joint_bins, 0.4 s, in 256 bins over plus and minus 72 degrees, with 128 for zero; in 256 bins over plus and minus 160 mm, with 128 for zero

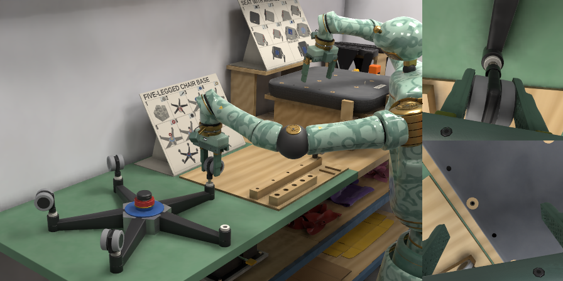R joints 156 62 -113 115 149 -124 132, 477 -330 274, 18 -14 -97, -64 -77 0, 110. L joints 96 29 -63 57 116 -127 -47, 678 269 94, 1 -4 -100, 89 -45 2, 42. Torso joints 174. Base. Camera 103 1836 758, 33 -89 -32, -94 -34 0

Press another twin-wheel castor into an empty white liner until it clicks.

128 128 128 128 128 128 128 255 126 128 128 128 125 131 126 75 128 128 128 128
